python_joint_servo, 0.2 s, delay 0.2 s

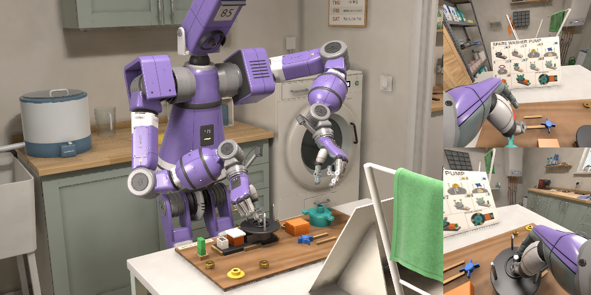R joints 26 18 -46 118 -16 -93 104, 435 -52 83, 39 34 -85, 66 -75 0, 0, tips 15 36 124, 16 57 125, 6 44 63, -10 43 56. L joints -58 130 40 118 30 -35 130, 481 149 167, 12 -45 -88, -97 -25 0, 19, tips 15 -23 124, 15 -70 125, 6 -44 74, -10 -40 66. Torso joints 535. Base. Camera 1665 -889 665, -84 49 -24, 51 86 -3
right.servo_j([0.445, 0.312, -0.810, 2.062, -0.285, -1.629, 1.813])
right.gripper.move(0.000)
right.move_thumb(0.015, 0.036, 0.124)
right.move_index(0.016, 0.057, 0.125)
right.move_middle(0.006, 0.044, 0.063)
right.move_ring(-0.010, 0.043, 0.056)
left.servo_j([-1.005, 2.273, 0.693, 2.059, 0.524, -0.610, 2.274])
left.gripper.move(0.019)
left.move_thumb(0.015, -0.023, 0.124)
left.move_index(0.015, -0.070, 0.125)
left.move_middle(0.006, -0.044, 0.074)
left.move_ring(-0.010, -0.040, 0.066)
torso.move(0.535)
base.move(0.000, 0.000, 0.000)

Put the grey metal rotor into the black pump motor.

right.servo_j([0.441, 0.312, -0.811, 2.057, -0.287, -1.622, 1.816])
right.move_thumb(0.016, 0.049, 0.120)
right.move_index(0.018, 0.045, 0.120)
right.move_middle(0.006, 0.044, 0.064)
right.move_ring(-0.010, 0.042, 0.056)
left.move_thumb(0.015, -0.023, 0.125)
left.move_index(0.015, -0.070, 0.126)
